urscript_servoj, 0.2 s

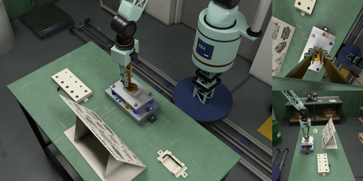R joints 3 38 108 0 34 71, 764 -35 153, 0 0 -100, -96 -28 0, 18. Torso joints 167. Base. Camera 1390 741 1198, -44 -50 -75, -74 67 -1
servoj([0.0487, 0.6667, 1.8860, 0.0055, 0.5912, 1.2357])
rq_move(229)
set_torso([0.167])
set_base([0.000, 0.000, 0.0000])

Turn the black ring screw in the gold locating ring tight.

servoj([0.0457, 0.6706, 1.8760, 0.0031, 0.5982, 0.8738])
